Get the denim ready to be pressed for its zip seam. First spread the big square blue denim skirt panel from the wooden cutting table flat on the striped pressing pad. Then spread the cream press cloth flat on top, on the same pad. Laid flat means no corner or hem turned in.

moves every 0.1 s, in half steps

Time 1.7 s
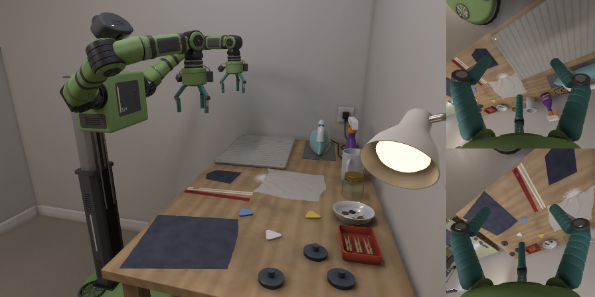C517 R475545507500600500532500595102e417499468 L513542616500600500532500595102e454487654

hold
R500504500 L500504500
R500514500e500514500 L500514500e500514500
R500530500e500530500 L500530500e500530500
R500548500e500546500 L500548500e500546500
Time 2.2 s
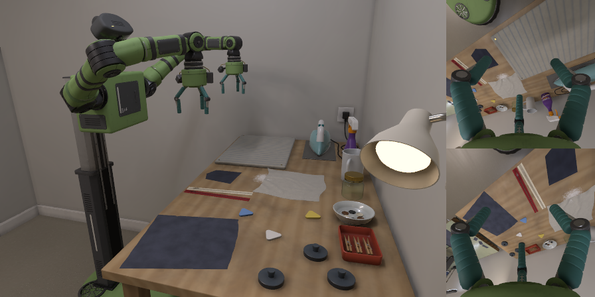C517 R475547507500600500532500595102e417501468 L513544616500600500532500595102e454488654

R500562500e499558498 L500564500e501558502
R502570499e501564497 L500570500e501562502
R500568500e501564497 L500568500e501564502
R500564500e500562500 L500564500e500562500
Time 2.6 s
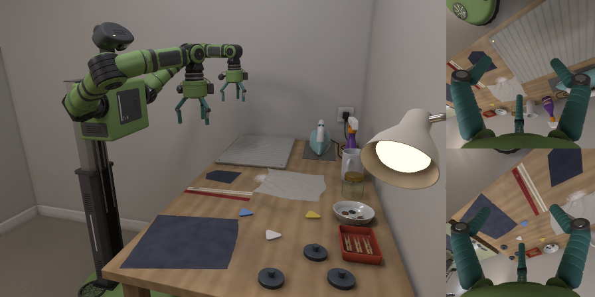C517 R475557507500600500532500595102e417510468 L513554616500600500532500595102e454497654

R500564500e500562500 L500562500e500562500
R500562500e500562500 L500562500e500562500
R500560500e500562500 L500560500e500560500
R500560500e500562500 L500560500e500560500
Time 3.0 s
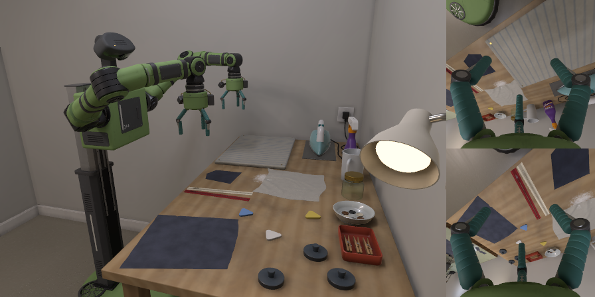C517 R475566507500600500532500595102e417519468 L513563616500600500532500595102e454506654

R500558500e500560500 L500560500e500560500
R500558500e500560500 L500558500e500560500
R500558500e500558500 L500558500e500560500
R500552500e501556502 L500552500e499558498
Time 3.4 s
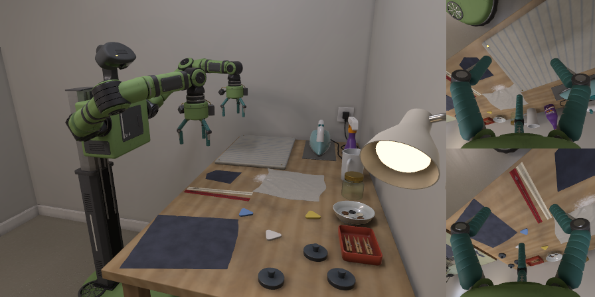C517 R475575507500600500532500595102e417528468 L513572616500600500532500595102e454515654

R500540500e499548503 L500540500e499550496
R500524500
L500510500
hold
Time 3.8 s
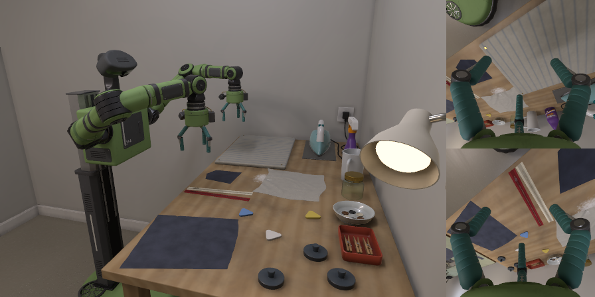C517 R475580507500600500532500595102e417534468 L513577616500600500532500595102e454521654

hold
hold
R499502498
R495504487502502499500
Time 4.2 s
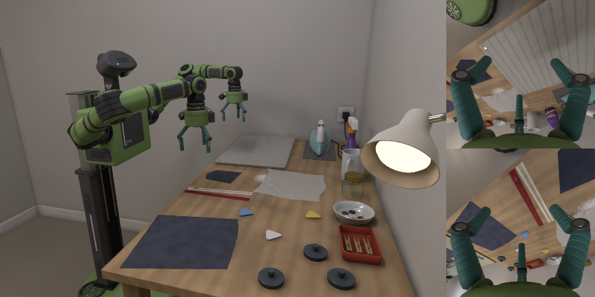C517 R475580507500600500532500595102e417534468 L513577616500600500532500595102e454522654

R489506470503506497490
R480510437504512494500
R467516401507520491481
R454522364511528488500
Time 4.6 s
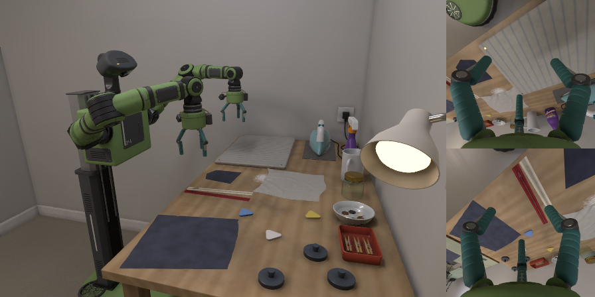C517 R472581500502600502536497593083e412536463 L513577616500600500532500595102e454522654

R442528336514532485487e369548406
R433532318516536484500
R429536311516536486487
R426538310518538485500
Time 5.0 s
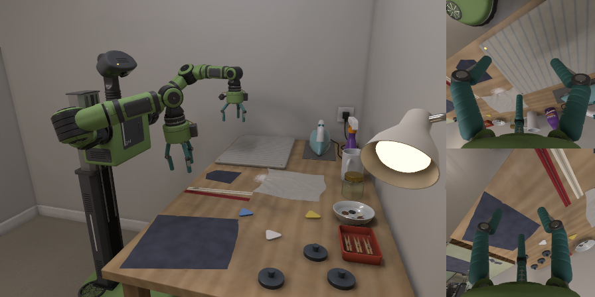C517 R464585474511599508551487585061e392544449 L513577616500600500532500595102e454522654

R425540308519538487488
R425542308519538487500
R423544307519538487488
R423546307519538489500e421538492
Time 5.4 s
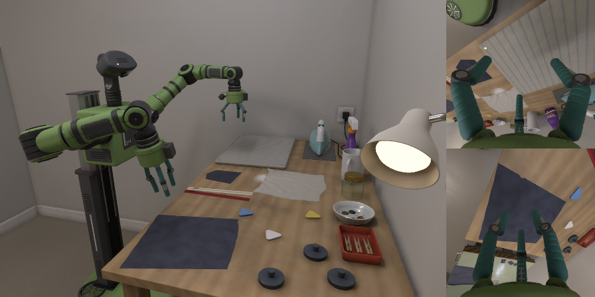C517 R453591446521597516565474572039e374555443 L513577616500600500532500595102e454522654

R424550315519536489495
R436564344518530491500
R450578384513522493500
R470580428507514495500
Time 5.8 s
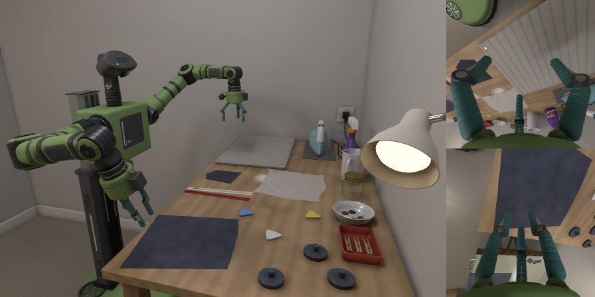C517 R442600420529593521574464557034e366559443 L513577616500600500532500595102e454522654

R485566465
R495544487
hold
hold
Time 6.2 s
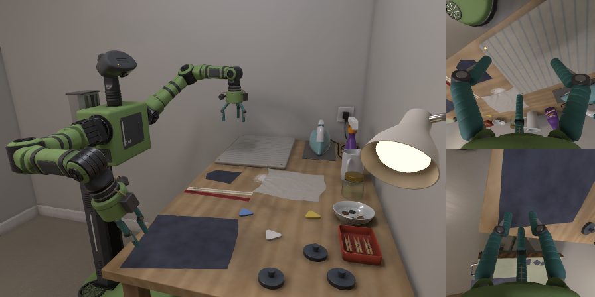C517 R440609416531593522576462554034e365561443 L513577616500600500532500595102e454522654

R500502500
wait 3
L501498502
L501494508497498499500
L502488516497498497500
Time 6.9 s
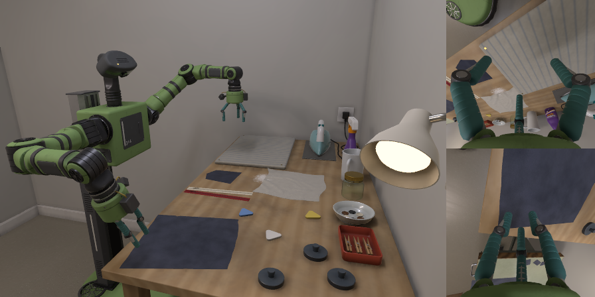C517 R440609416531593521576463554034e365561443 L513577616500600500532500595102e454522654

L500484525494496496500
L499480534492494494500
R500500500 L500476542488494491500e471500538
L498472549488492489500
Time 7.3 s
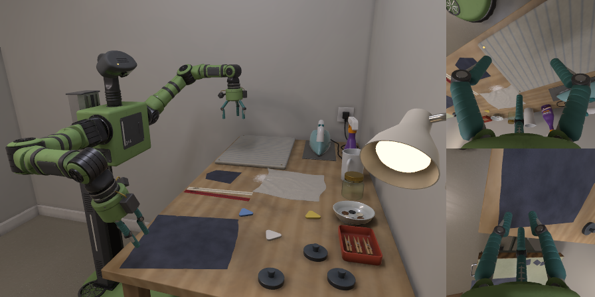C517 R440609416531593521576463554034e365561443 L513574620503600496529503596102e451522658

L498468554485492488500
L494468560483492489500
L493470564481492488500e453518559
L491472565476492487500e450524562
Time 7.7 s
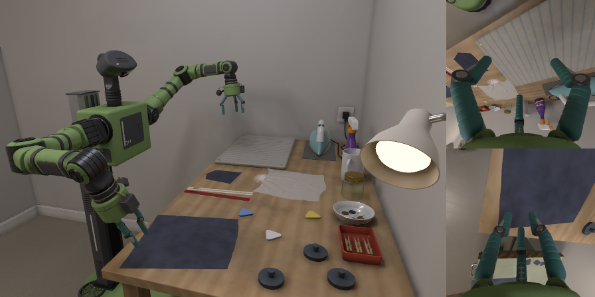C517 R440609416531593521576463554034e365561443 L513570629509599488526509596102e445524666

L489474565474492486500e449532565
L486478562472494487500e449544567
L485482558469496485500e451554566
L485488552467498484500e453564564
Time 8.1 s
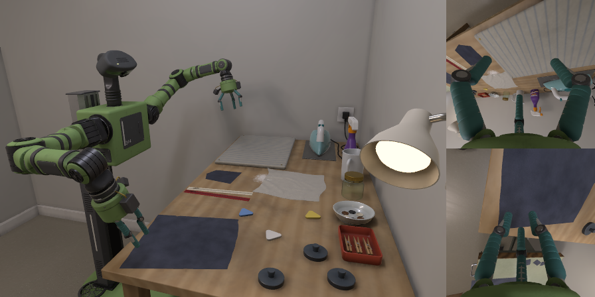C517 R440609416531593522576463554034e365561443 L511566639517595474523521595102e437530676

L488494543464500483500e458574560
L489500529462504482500e464584555
L491502516460508482500e474594547
L496504499459512481500e486602539
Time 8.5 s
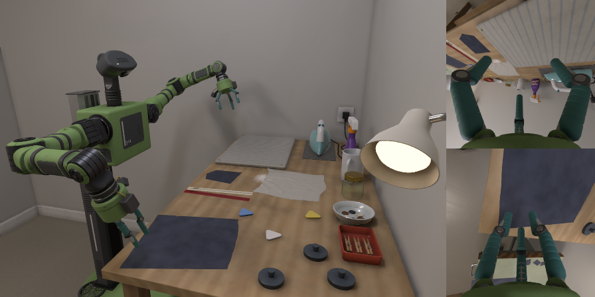C517 R440609416531593522576463554034e365561443 L509565644526586456527537589102e431542685

L498504482457516481500e497606529
L502502463458522479500e510608518
L505496443458526477500e525608504
Re501500502 L507488423459532474500e539606490
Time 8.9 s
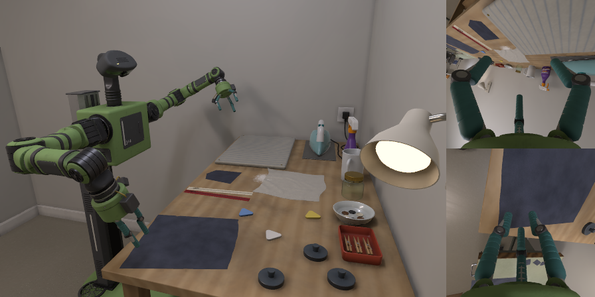C517 R440609416531593521576463554034e365561443 L509565641529571436540552576102e432558689

L508478404460536472500e554598479
L506468385461540469500
L504458367465546466500
L499454348470550464500e595570432
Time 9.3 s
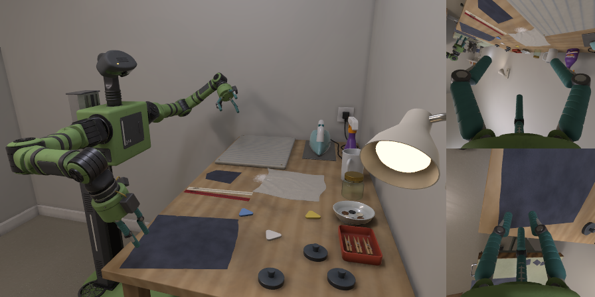C517 R440609416531593521576463554034e365562443 L510562626524552418561558555102e440572685

L494452328475556460500e603552419
L487458307482562455500e608532404
L476464288489568451500e610512391
L460474274495572444500e610494378
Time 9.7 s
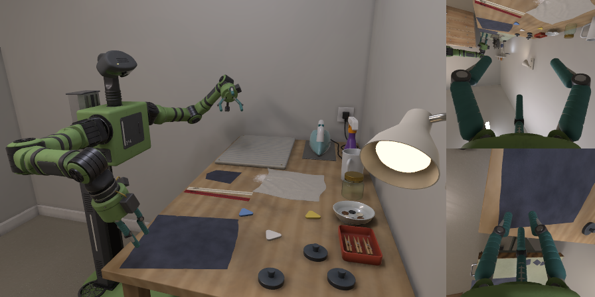C517 R440609416531593521576463554034e365562443 L509556599507539408585546526102e456579672

L445484267502574440500e603474370
L428496269508574438500e592458365
L414504276513574434500e578442366
L400512291515572433500e563434367
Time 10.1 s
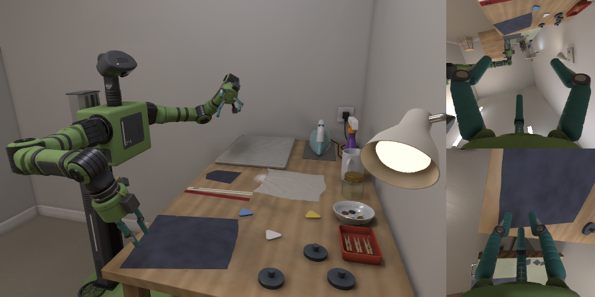C517 R441609416531593521576463554034e365562443 L500554564483543411598517490102e471574652

Re501492502 L392518309516570433500e549424370
L388526328520568431500e534414375
L388536347522564431500e521410380
L393544366522562431500e510412384
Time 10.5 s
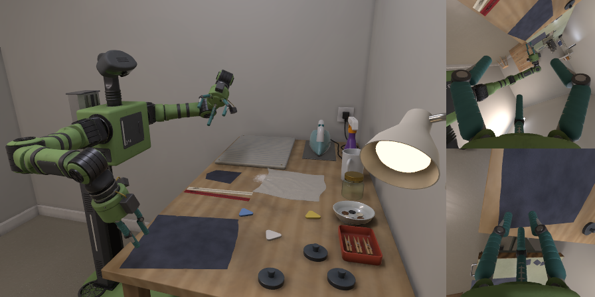C517 R441609416531593521576463554034e365561443 L483557536472560425588486455102e478562632

L402552386523558433500e498412393
L413556406524556436500e488412400
L426558422525552438500e480414407
L437558437524548441500e474420416
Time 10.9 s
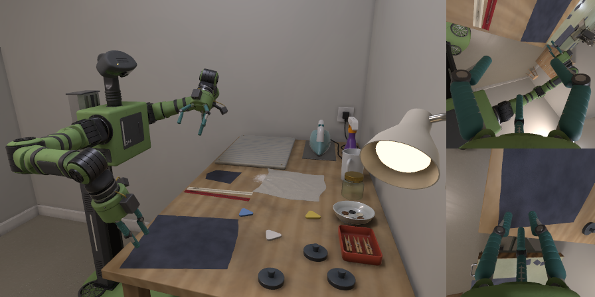C517 R440609416531593521576463554034e365561443 L469565519475578442562467429102e477549616

L448558450523544445500e469426426
L461554463522538450500e468434433
L473550471522534454500e466440440
L482544479521530458500e467448448
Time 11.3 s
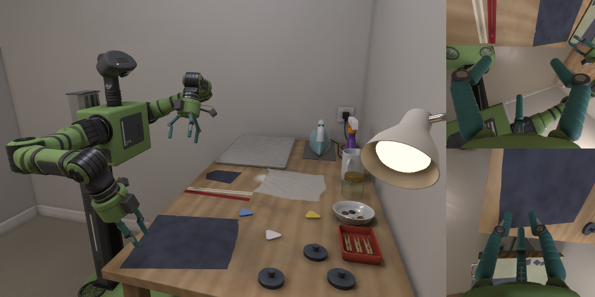C517 R440609416531593521576463554034e365561443 L462573512487589456535463414102e473538605

L488540485519526464500e469454454
L492532490516522469500e472462463
L497526492514518474500e477470470
L499520496512514479500e481478475
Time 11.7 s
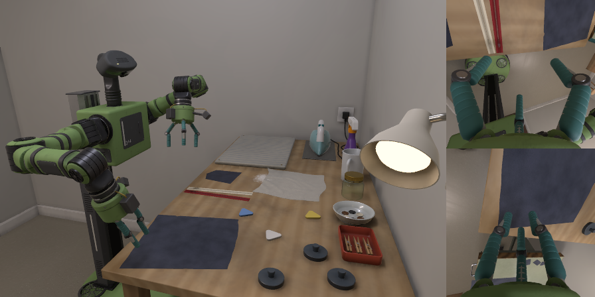C517 R440609416531593521576463554034e365561443 L460579510499594466517467407102e468532599

L501514497507510485500e486484484
hold
hold
hold
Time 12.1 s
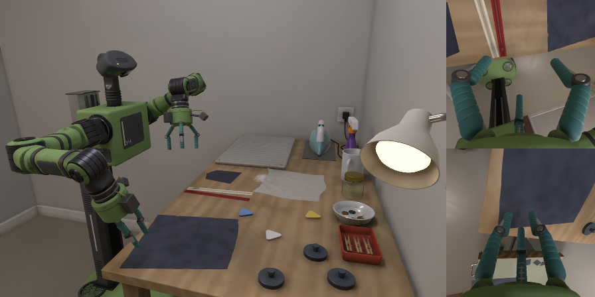C517 R440609416531593521576463554034e365561443 L460580510504595469511469406102e467530597

hold
L492506494500496500494
L482512485500492500476
L461526467502484499500
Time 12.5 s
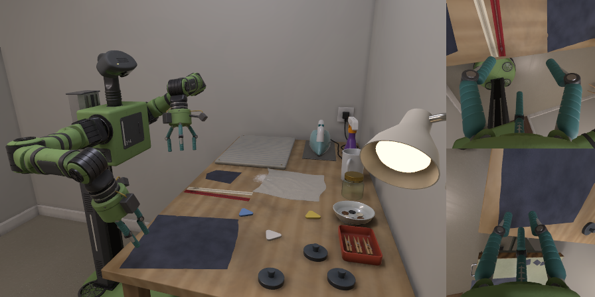C517 R441609416531593521576463554034e365561443 L459581509504595469513469406081e466530596

L440540449502476499461
L415558428502468499500e451494409
L401572412497462499468e436498391
L406582396488460496500e428506388
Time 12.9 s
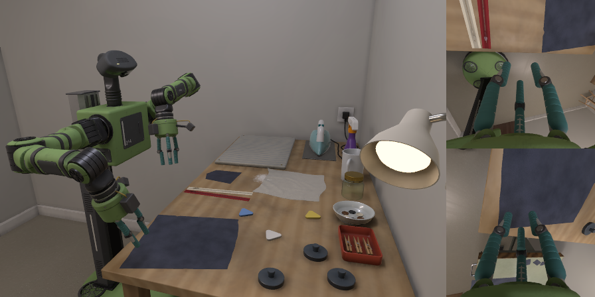C517 R441609416531593521576463554034e365561443 L447590498509595471528469409036e460529585

L424586383473464490492e427512396
L466580374455474482500e442520419
L505570371438484475500e470540439
L532558376430494470500e497564456
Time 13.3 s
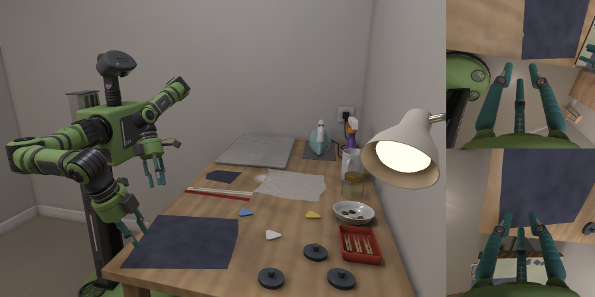C517 R440609416531593521576463554034e365561443 L442602480524586454536448423034e451532571

L541550388430500470500e518588468
L534538410443504476500e524592477
L523526434455504482500e524586485
L513512459473502489500e519564493
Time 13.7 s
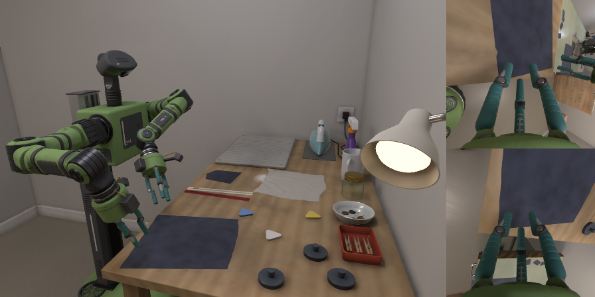C517 R441609416531593521576463554034e365561443 L447608466533566432528424441034e453545566

Le512538498
hold
hold
hold
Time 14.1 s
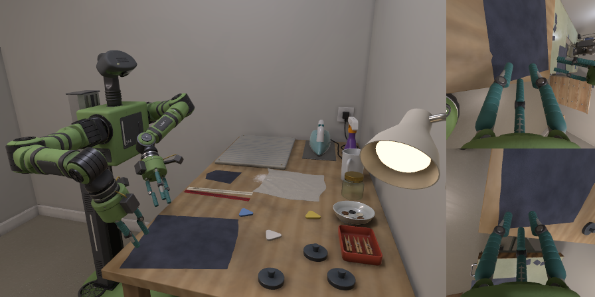C517 R440609416531593521576463554034e365561443 L448608465534562429526421444034e455549566

hold
R499512498 L502512499
R498526494 L504526499503502501500e506526498
R497546491500502500500 L506548498505502502500e512556498
R497560486 L507562495505502502500e514580497
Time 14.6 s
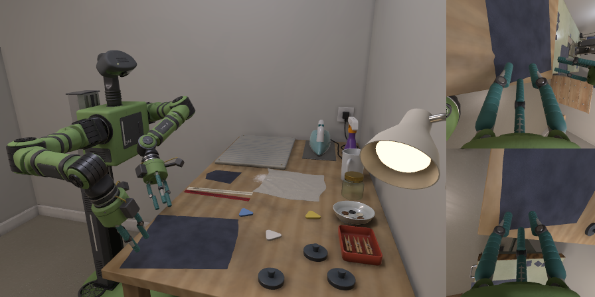C517 R440613415531593521576463554034e365561443 L448612464533563430526422443034e455552565

R498558488 L505562496505502502500e513576502
R497548492 L501552497e506556500
R499528496 L500532500e501532497
Le500510500
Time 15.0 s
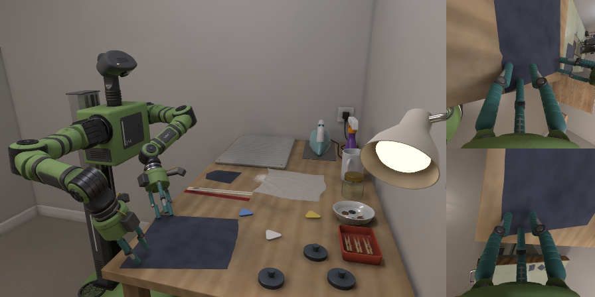C517 R440620414531593521576463553034e366563442 L449619464532564430527423442033e457562565

hold
R500504500
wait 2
R502506499
R502508499
R502510499
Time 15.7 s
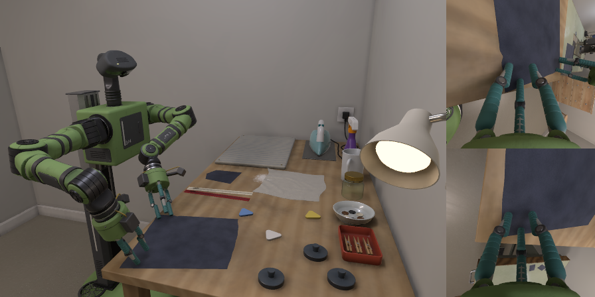C517 R440620414531593521576463553034e366563442 L449619464532564430526423442033e457562565

hold
hold
hold
R502510499501500502491 L504514499501500502492
R503512501501500502482 L505520496501500502483e503524501
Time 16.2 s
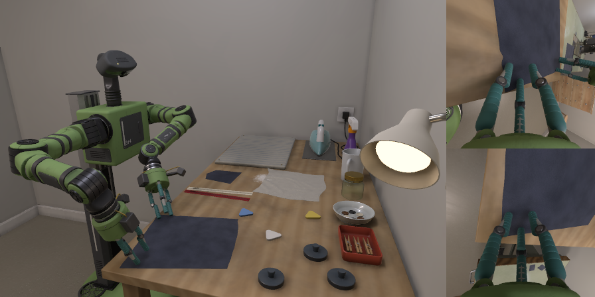C517 R440620414531593521576463553031e366563442 L449619464532564430526423442029e457562565

R504514501 L509522495
R504512501500500500492 L509518495502500499493
L509520495
R506512498 L508516493
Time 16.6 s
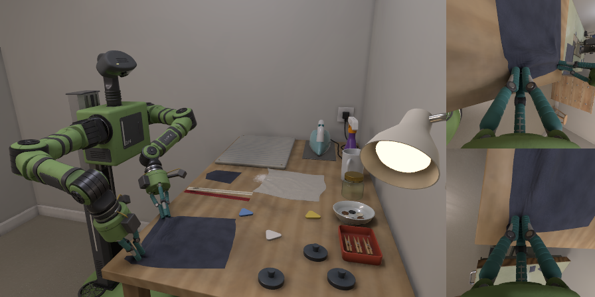C517 R440621415531593521576463553007e366563442 L449621464532563430526423442007e457565565

L507516495
hold
hold
R503512497500500500495 L505516496503498501495
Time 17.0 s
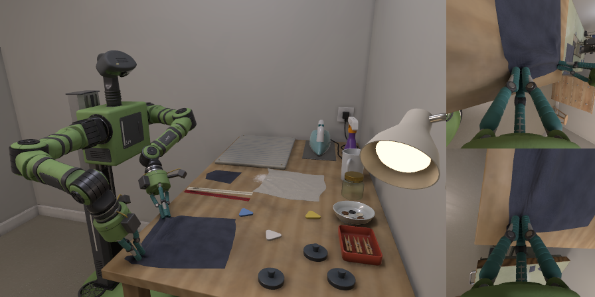C517 R440621415531593521576463553007e366563442 L450621464532563430526423442007e457565565

hold
hold
R503510497
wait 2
R508498497502500499500 L510504499
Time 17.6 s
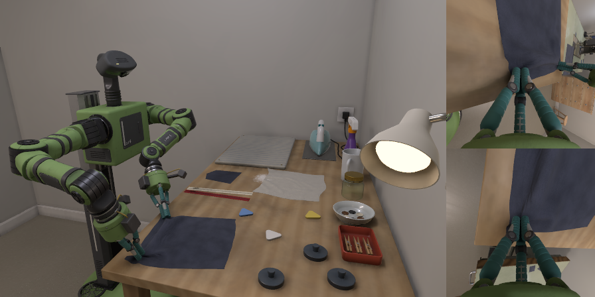C517 R440621415531593521576463553004e366563442 L450621464533563430526422443004e457565565

R515482499 L517488500
R526450501505502496500 L530454502504498501500
R538414506506502492500 L542418504504498499500
R546380511505502490500 L550378510502496495500
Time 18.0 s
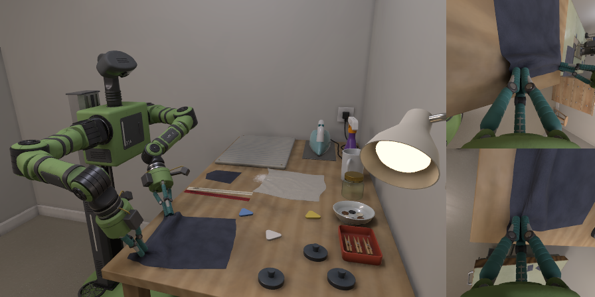C517 R443616415533592523576460552004e367562442 L453617463533565431527424441004e458562566

R552360514506502487500 L554358515504496494500
R558352515507504485500 L560348515504496492500
R564348518509504484500 L567346516504496494500e504414530
R566348525510504481500 L572346523504494492500
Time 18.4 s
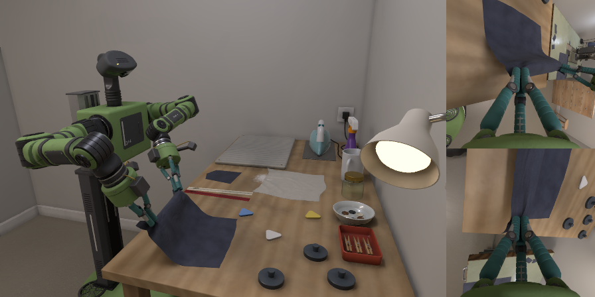C517 R451595417539588525573453549004e373557443 L462595465537565433525424440004e459550571

R570346535510504481500 L575346533506494492500
R573348544512504479500 L579348542505494490500
R579352555513504476500 L586350550507492489500
R586362569512504474500e543448521 L594360567507492489500
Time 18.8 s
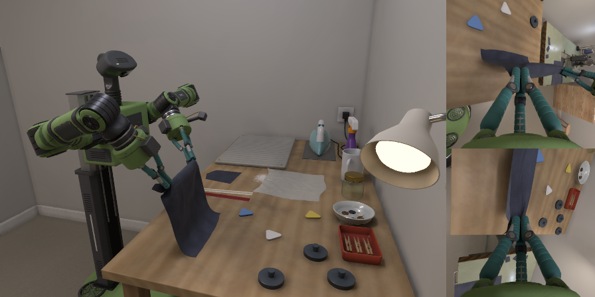C517 R462572422549582529569443545004e382550445 L474572471542565436524424439004e460539576

R590376587512506474500 L600374583507492489500
R594400611508506476500 L603400610506494492500e530454591
R599426635505506479500 L606428632506494494500e541466615
R599456654500506483500 L607458651
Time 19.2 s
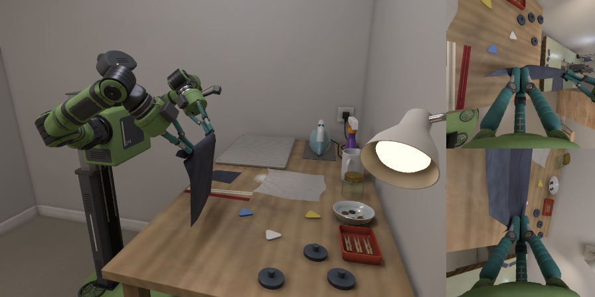C517 R476555437559574531563433540004e386544448 L489555485547564440522425437004e464532588

R599478664498508484500 L607480664506496498500
R597494671497508486500 L604494669
R596502674495508487500 L603502671506496498500e534520649
R596504674495506487500 L603502671506496498500e522522645
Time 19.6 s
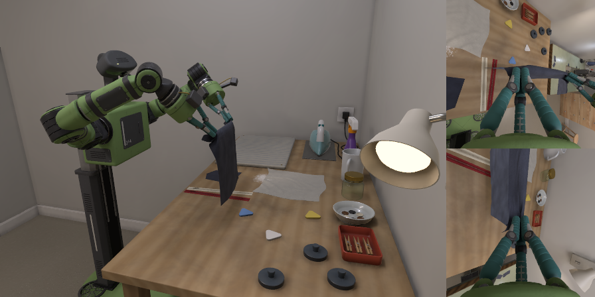C517 R491552462566570528560429538004e390542449 L505552510549565442523426436004e471533610

R596506676495506487500 L603504671506496500500e512526636
R596504676495506487500 L603504671506496500500e504530630
R596506676495508487500 L603504671e498534620
R596504674493508487500e593452577 L603504671506496498500e491534612
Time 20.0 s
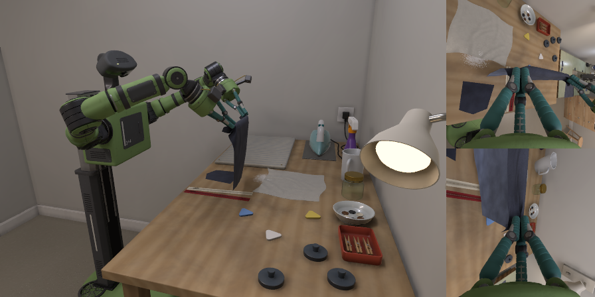C517 R506553488571567523557427538004e401537456 L520553536550566445523428435004e473537631

R596504674493508487500e597452593 L602502674e487534600
R596504674493506487500e599456607 L602502674506496498500e485532588
R596504674495506487500e600464621 L602504674506496500500e486530575
R598506673495506487500 L603504671506496500500e483528561
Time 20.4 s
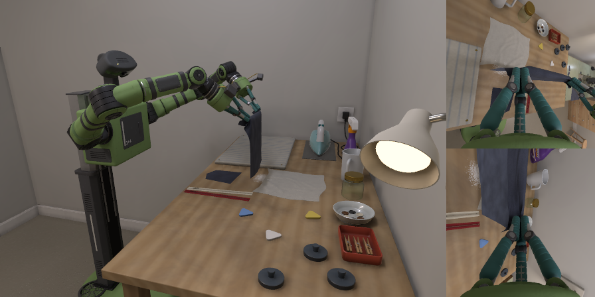C517 R520553514575563519554425538004e416530471 L536553561552567447524429433004e471542645

R598506673495508487500 L603504671506496500500e488522545
R598506673495508487500 L603504671506496498500e492518531
R598504673495508487500 L601502672506496498500e496512514
R594504670501504485500 L599502671504494494500e501508504
